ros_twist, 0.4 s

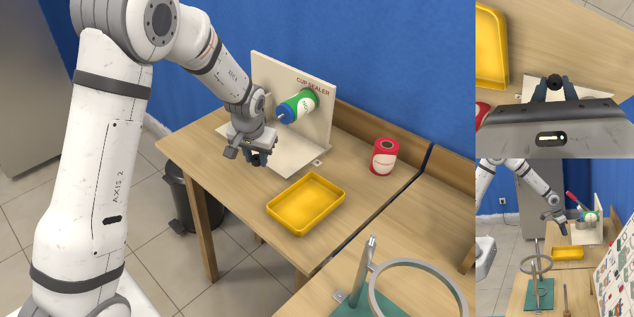R 571 197 63, 23 11 -97, -39 92 1, 31. Base. Camera 101 -325 697, 46 59 -67, 75 -66 -6

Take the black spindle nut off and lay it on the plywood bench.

twist: {linear: {x: -0.011, y: -0.006, z: -0.076}, angular: {x: -0.16, y: 0.53, z: -0.83}}
gripper: {position: 0.001}
cmd_vel: {linear: {x: 0.000, y: 0.000}, angular: {z: 0.000}}
